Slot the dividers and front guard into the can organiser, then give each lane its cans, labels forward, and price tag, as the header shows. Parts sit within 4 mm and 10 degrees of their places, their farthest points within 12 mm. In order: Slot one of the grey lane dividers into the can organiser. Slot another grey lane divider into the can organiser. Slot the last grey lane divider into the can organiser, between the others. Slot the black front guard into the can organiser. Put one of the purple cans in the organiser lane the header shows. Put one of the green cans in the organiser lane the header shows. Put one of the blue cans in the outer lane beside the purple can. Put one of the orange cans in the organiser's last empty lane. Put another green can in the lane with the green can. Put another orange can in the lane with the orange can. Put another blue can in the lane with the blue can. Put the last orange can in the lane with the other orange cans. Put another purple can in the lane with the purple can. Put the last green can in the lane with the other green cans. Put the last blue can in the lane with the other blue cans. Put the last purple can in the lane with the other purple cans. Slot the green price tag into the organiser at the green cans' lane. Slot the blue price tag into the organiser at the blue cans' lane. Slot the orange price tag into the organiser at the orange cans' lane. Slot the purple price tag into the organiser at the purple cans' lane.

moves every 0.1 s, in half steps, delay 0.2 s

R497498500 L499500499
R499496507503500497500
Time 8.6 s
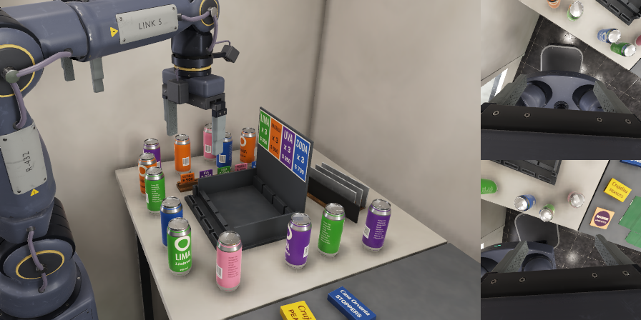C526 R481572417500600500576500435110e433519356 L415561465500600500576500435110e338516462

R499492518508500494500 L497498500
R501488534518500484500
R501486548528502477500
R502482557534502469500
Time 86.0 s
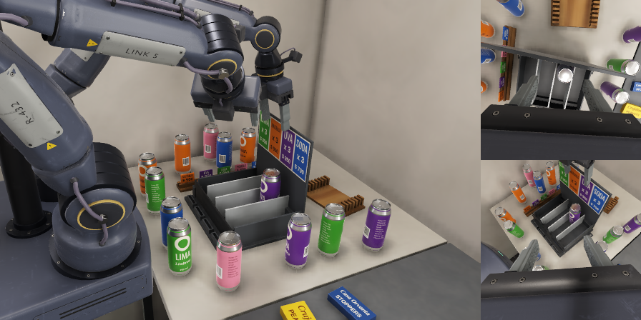C526 R498566431508571570599500488073e430503348 L526587491518598511554500416073e440514491

R448548500507432501500 L499492598
R449550499509434503500 L502512606
R450550497509434503500 L507522609
R455552496507434504500 L514528607501500499500
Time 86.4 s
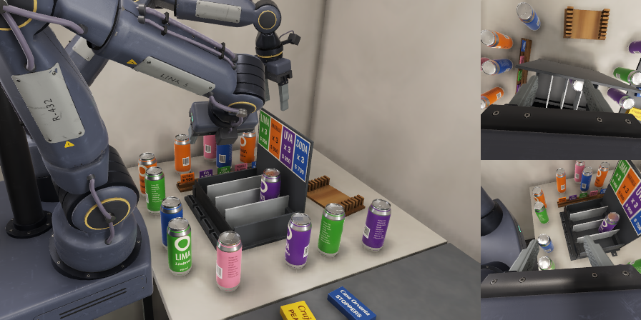C526 R488576431473567570594500535073e444500350 L527582509518598511554500416073e438515497

R457554493506434505500 L526532604504506496500
R456558491506432505500 L538538602504510493500
R459560491506432505500 L547544593507516490500
R461564488504432507500 L551554583507518487500
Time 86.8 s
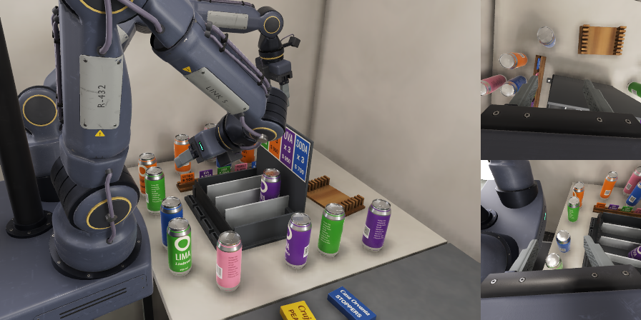C526 R479587431442562553568500574073e464498362 L531588531519597512551500414073e443524505

R466568487503434508500 L547566569507520487500
R468576487502436507500 L540582557507520487500
R476580488502440507500 L528588537507518487500
R483576489502448504500 L515582522504514490500
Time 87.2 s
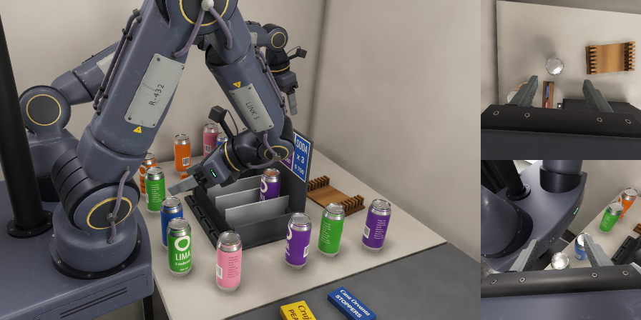C526 R471601428420556521526500597073e485503380 L542601547528595512540500408073e451540511

R490558490500466503500 L506560508503508494500
R494536495500480500500 L500536500501504496500
R497516497500492500500 L498514496
R499504499
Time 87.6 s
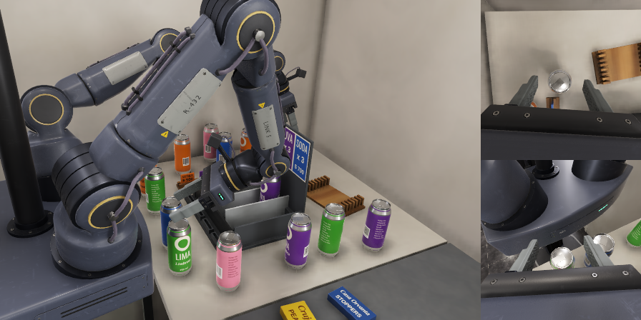C526 R469615427415553495494500600073e500513397 L545616552535593512532500405073e452549515

hold
R499500499
hold
hold
R496510499
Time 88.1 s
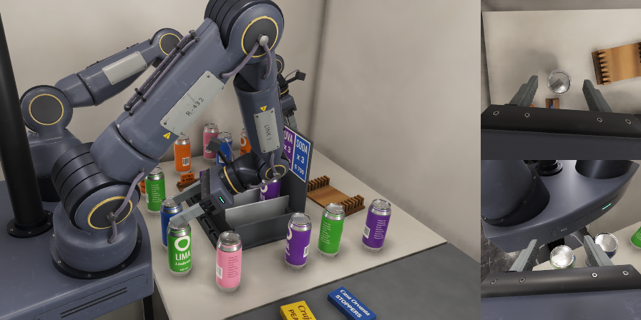C526 R469616426416553493492500600073e501515399 L545617552536593512531500405073e452549516

R493524496
R493544496
R493560496
R494558497e541550514
